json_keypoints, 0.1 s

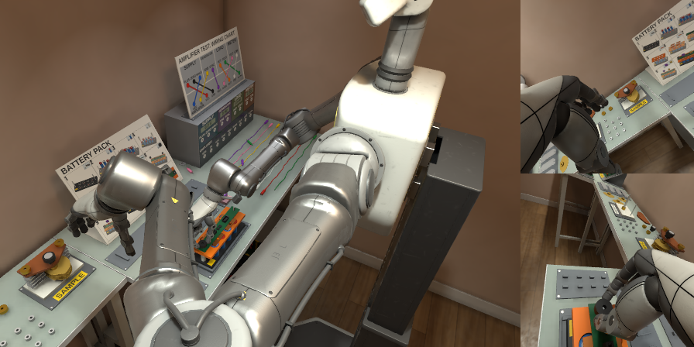R 463 93 103, -16 8 -98, 53 85 -2, 11, tips 15 32 134, 17 69 135, 7 48 68, -11 46 60. L 465 400 424, 0 0 -100, -100 0 0, 104, tips 9 10 133, 25 -112 135, 7 -113 135, -11 -113 131. Base. Camera -19 739 1013, 33 -71 -62, -89 -46 5
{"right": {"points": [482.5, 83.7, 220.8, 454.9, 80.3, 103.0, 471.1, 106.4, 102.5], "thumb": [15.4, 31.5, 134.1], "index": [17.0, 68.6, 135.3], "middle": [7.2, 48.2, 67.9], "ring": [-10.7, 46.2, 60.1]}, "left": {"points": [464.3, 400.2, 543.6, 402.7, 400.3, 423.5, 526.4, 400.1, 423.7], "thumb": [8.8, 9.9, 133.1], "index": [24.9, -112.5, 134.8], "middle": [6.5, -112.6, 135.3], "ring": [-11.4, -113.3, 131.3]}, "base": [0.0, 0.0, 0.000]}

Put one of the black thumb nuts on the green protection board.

{"right": {"points": [474.8, 77.0, 220.1, 454.0, 87.9, 102.1, 470.5, 99.2, 101.9], "thumb": [12.4, 42.5, 131.1], "index": [18.0, 57.8, 132.3], "middle": [7.1, 48.3, 67.9], "ring": [-10.7, 45.4, 60.8]}, "left": {"points": [463.7, 401.3, 543.4, 402.1, 401.4, 423.3, 525.8, 401.2, 423.6]}, "base": [-0.1, 0.1, 0.000]}
